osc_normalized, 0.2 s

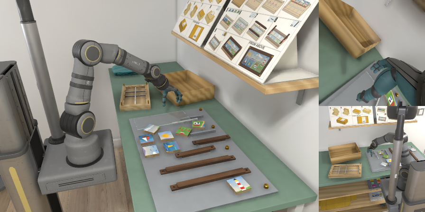R 488 218 79, 1 2 -100, 97 26 1, 68, tips 13 -1 105, 18 79 105, 3 79 105. Base. Camera 184 -862 631, 19 87 -45, 97 -23 -3

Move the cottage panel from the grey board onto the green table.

[0.193, -0.316, 0.000, -0.010, 0.012, -0.363, -0.68, 0.000, 0.000, 0.000, 0.000, 0.000, 0.000, 0.000, 0.000, 0.000, 0.000, 0.000, 0.000]
